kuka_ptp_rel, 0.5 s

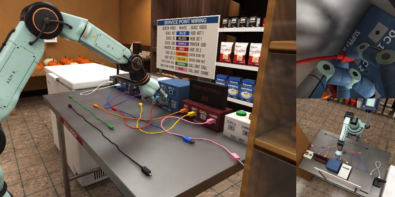R joints -2 13 95 -4 20 5, 658 15 845, 62 0 -78, 78 0 62, 18, tips 0 28 101, 12 2 143, -11 1 142. Torso joints 30. Base. Camera 31 -738 1153, 57 77 -28, 81 -59 1

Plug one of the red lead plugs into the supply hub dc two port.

PTP_REL {A1 0.11, A2 2.24, A3 -3.67, A4 0.51, A5 1.47, A6 -0.58}
GRIP(3.3)
